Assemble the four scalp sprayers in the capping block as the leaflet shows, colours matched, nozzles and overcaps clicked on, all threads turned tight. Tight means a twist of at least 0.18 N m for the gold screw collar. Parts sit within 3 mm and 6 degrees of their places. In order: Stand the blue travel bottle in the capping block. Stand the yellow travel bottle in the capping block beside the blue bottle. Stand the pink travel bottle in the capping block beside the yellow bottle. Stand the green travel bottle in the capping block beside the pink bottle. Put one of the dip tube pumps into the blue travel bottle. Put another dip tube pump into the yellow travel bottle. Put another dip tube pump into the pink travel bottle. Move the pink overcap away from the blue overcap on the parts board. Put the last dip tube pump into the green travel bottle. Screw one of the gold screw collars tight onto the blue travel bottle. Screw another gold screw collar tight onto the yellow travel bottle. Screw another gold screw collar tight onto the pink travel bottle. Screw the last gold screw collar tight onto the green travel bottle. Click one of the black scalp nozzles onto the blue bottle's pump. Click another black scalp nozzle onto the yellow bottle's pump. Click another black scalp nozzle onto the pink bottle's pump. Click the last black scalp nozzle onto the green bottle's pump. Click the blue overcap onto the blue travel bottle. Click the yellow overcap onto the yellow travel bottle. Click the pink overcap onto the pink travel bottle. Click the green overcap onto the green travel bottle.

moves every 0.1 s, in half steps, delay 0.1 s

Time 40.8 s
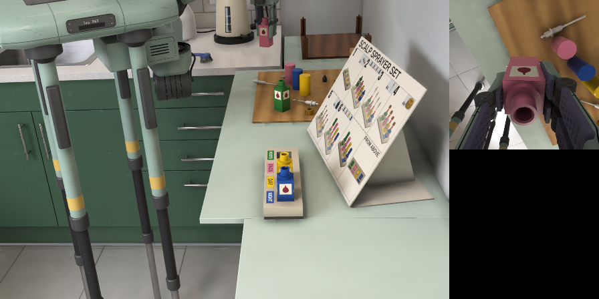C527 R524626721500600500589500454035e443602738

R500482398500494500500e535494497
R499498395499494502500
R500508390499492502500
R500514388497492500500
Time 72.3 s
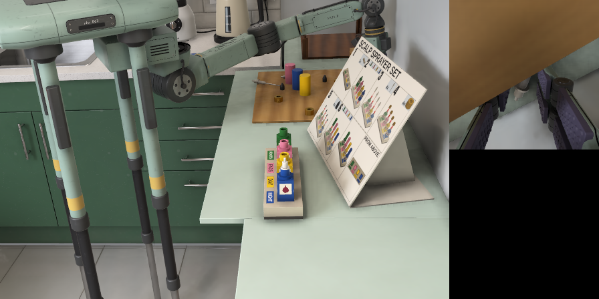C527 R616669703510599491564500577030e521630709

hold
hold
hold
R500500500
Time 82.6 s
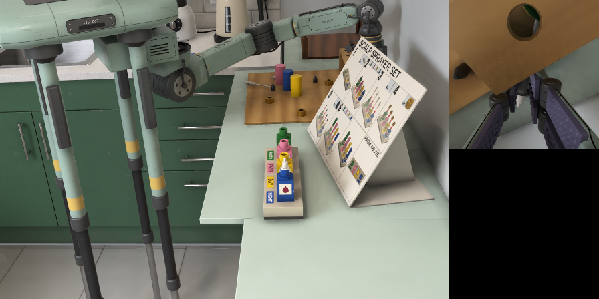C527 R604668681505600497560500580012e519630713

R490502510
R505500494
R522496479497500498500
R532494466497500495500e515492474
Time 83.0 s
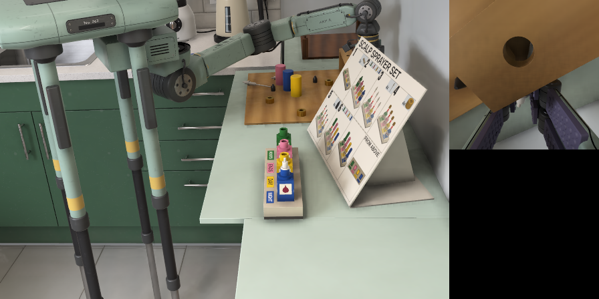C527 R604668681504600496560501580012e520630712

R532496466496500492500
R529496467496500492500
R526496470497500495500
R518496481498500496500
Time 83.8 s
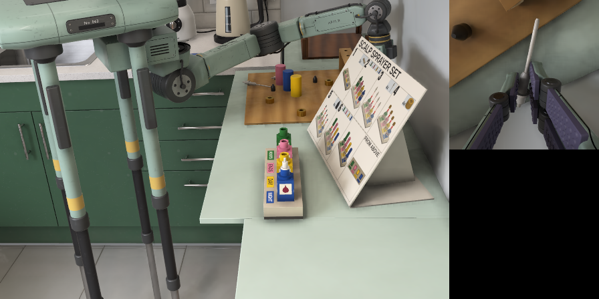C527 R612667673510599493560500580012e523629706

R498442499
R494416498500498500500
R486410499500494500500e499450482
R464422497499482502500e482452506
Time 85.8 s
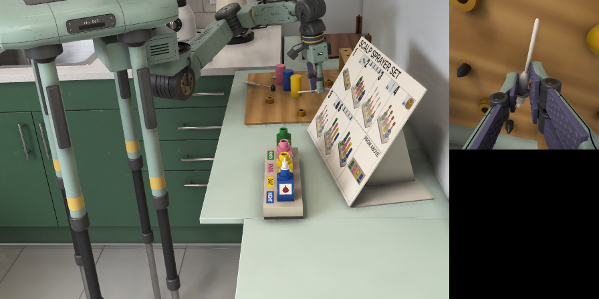C527 R560661667511599503475500597012e496620731

R500530500
R500526500
R500518500
R500510500
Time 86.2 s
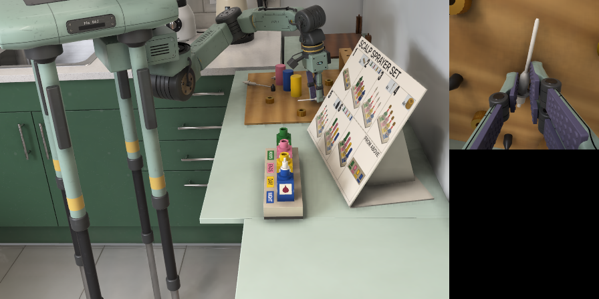C527 R560668666510599502475500597012e496624733

hold
hold
hold
R500500500500500500517
hold
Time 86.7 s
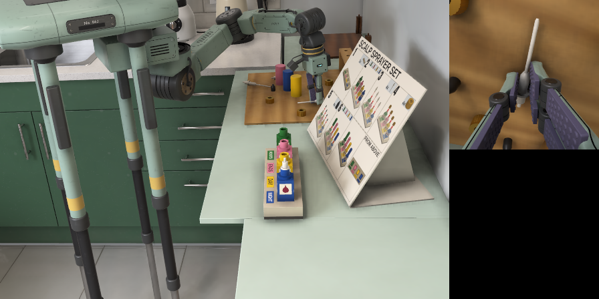C527 R560669666511599502475500597012e496624733

hold
hold
hold
hold
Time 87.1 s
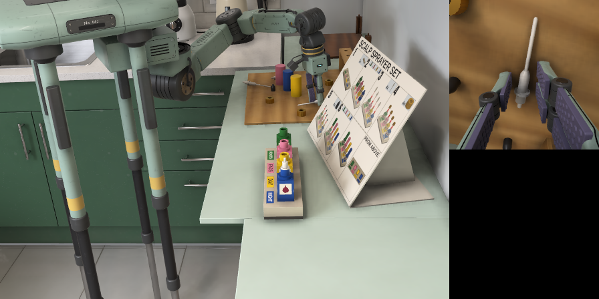C527 R560669666511599502475500597030e496624733

hold
hold
R500474500500502500500
R500448500502508501500
R503436500503526502500e504472488
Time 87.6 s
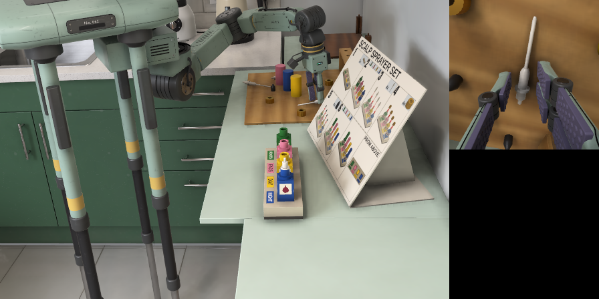C527 R560664667510599503477500597030e496622732

R504444501505548504500e507478488
R506462502505562504500
R506484502506568502500e505492494
R507494501506570502500e499484494
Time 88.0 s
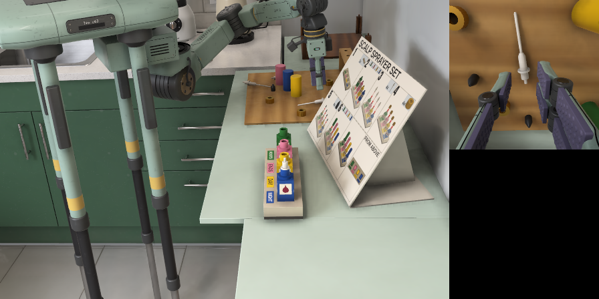C527 R561656667509600502518497598030e497619730

R506494499506568505500
R506496499505568504500e512508494
R507496501505570504500
R506496502505570504500e499486494
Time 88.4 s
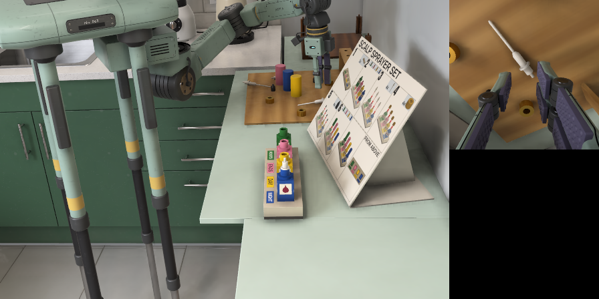C527 R562655667507600502563494577030e499620729

R507496501505568504500
R506494502505568504500e507500495
R506496502503570502500e508506496
R507496501503570502500e498486496
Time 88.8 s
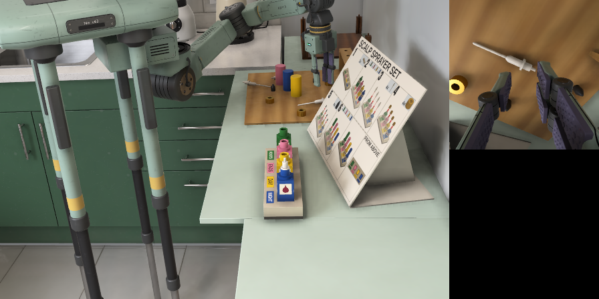C527 R564654667505600501593495537030e500619728

R506494499503570502500e501490496
R506494499502570504500
R507496501502570504500e511510496
R508496503502570504500e499486494
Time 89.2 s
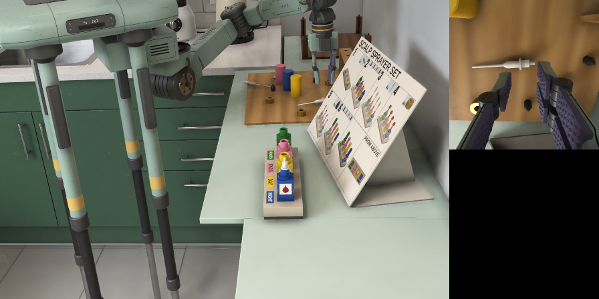C527 R565653667503600501599497487030e501618727

R506494502502568501500e499486494
R504496501502568501500
R507496501500570503500e511510496
R507496501500570503500e499486494
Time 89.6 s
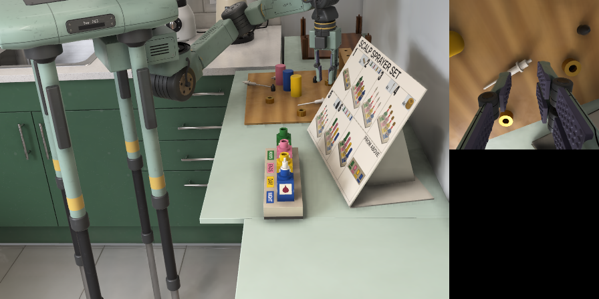C527 R566652667502600500584498446030e502618726

R504494501500570503500e499486494
R504494501502570501500
R507496501499564502500e507502495
R504498501499540502500
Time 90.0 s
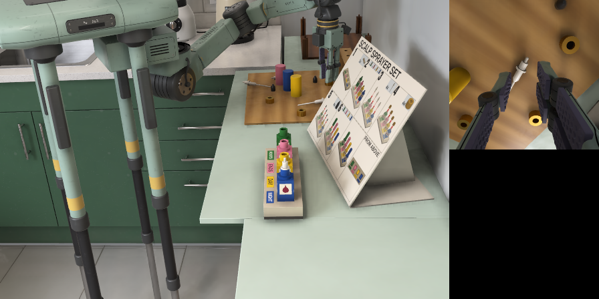C527 R568651668500600500543500410030e503617725

R502498501500514500500
hold
hold
R500522500
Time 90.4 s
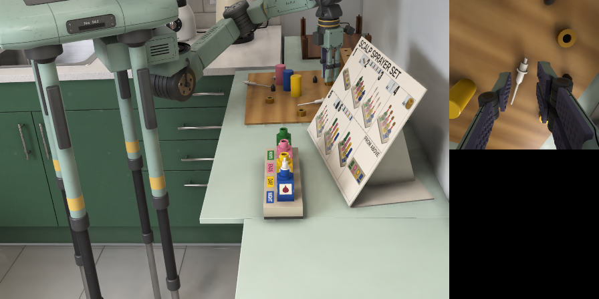C527 R568650668500600500537500407030e503616725

R500542500e498516509
R502558501500498500500e498524512
R502560501e498526512
R500554500
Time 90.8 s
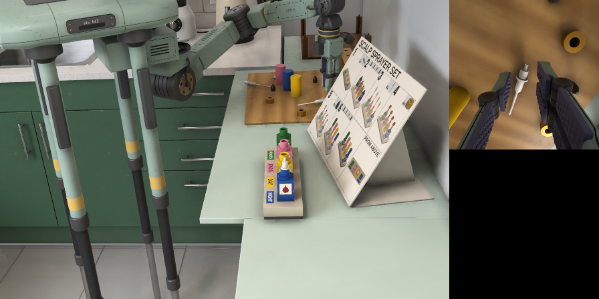C527 R568661668500600500538500407030e503621727

R500544500
R498534499
R500524500
R500514500
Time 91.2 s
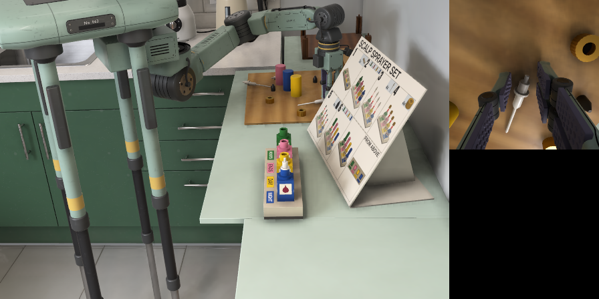C527 R568669668500600500538500408030e503625728

hold
hold
R500498500500500500470
hold
hold
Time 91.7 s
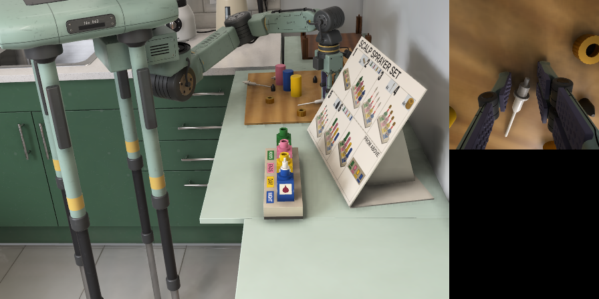C527 R568669668500600500538500408028e503626728

hold
hold
hold
hold
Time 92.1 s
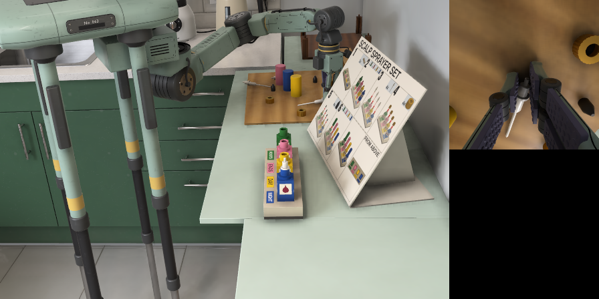C527 R568669668500600500538500408012e503626728

hold
hold
hold
R498472499
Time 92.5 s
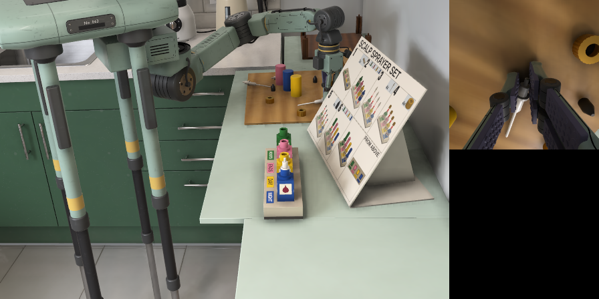C527 R568669668500600500538500408012e503626728

R495444493498502499500e496466492
R484428472496504492500
R471430449491508485500
R459442426486512479500
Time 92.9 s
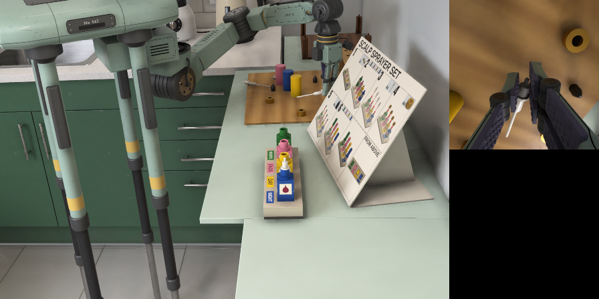C527 R566658664504600498536496407011e501620727

R452458416484514475500e485494509
R446466407483514474500e488498508
R446466407483514474500e492494504
R448466405484516472500
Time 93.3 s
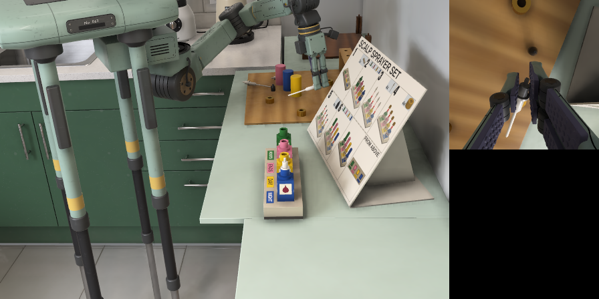C527 R557650649519597488526483405012e499619728

R449466406485516470500
R451466405485514470500e511486486
R452466403485514470500e513478480
R454464400486514469500e518468471
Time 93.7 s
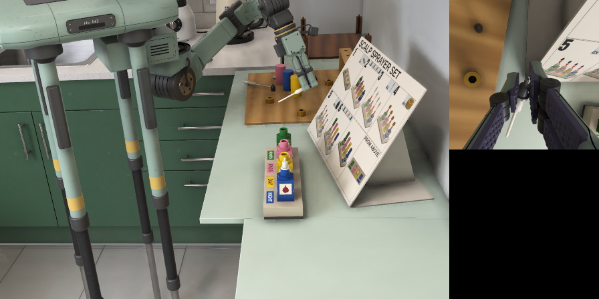C527 R546642629538589475511469405012e500616727

R457464400486514469500e527470460
R461464401486514469500e548486446
R464464397488514467500e567498428
R465464396489512466500e571494413
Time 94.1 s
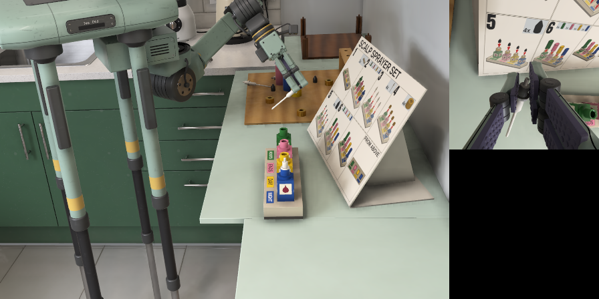C527 R536634605555574462492460409012e510610714

R468466398490510467500e569496399
R472464396490510467500e569500387
R475464396492510465500e561500378
R476462395490508464500e545492375
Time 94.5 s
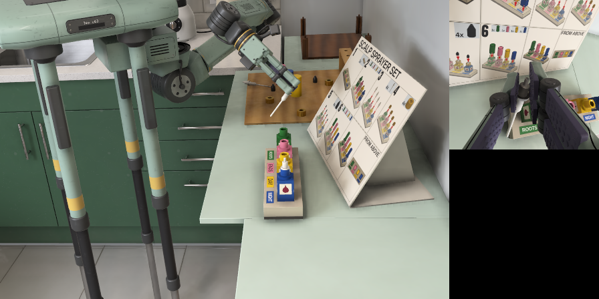C527 R530626584568557453475458413012e524609691

R479464394490508464500e533494375
R480462393493506464500e527498373
R480464393493506464500e513494377
R481464395493506464500e504496383
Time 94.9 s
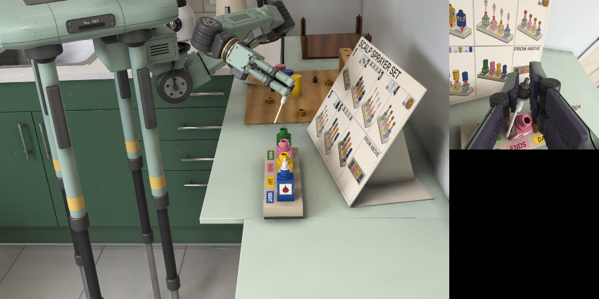C527 R526620564576538448462461416012e529608671

R481468398493504464500e500500390
R485494406495504468500e502522397
R488524422496502473500e500528416
R493546454497502485500e501528450
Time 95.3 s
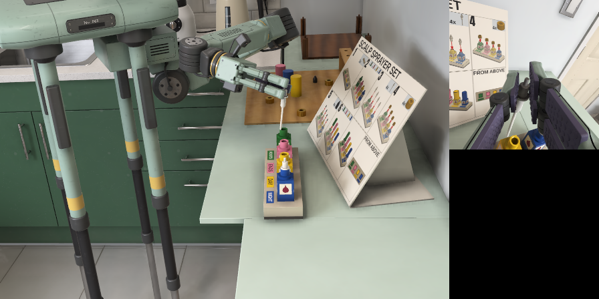C527 R522614543581516444451468419012e530609647

R498550483
R501534498
hold
hold
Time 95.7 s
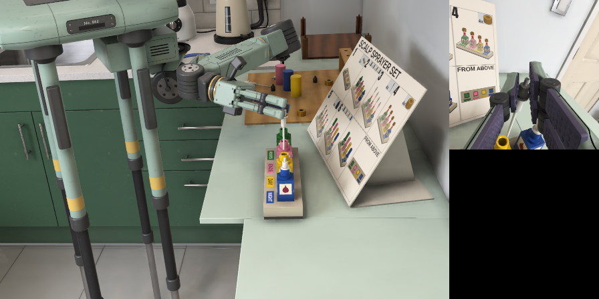C527 R521622537582510443448470420011e530613640

R502500501501500498500
hold
hold
R500518500501500498500
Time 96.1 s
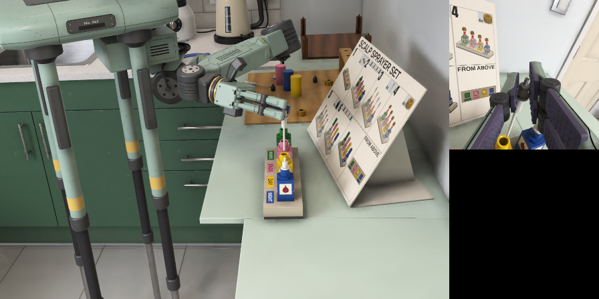C527 R521623537582510443448471420011e530613640

R500536503502500497500
R500550503
R500552500
R498554499502500501500
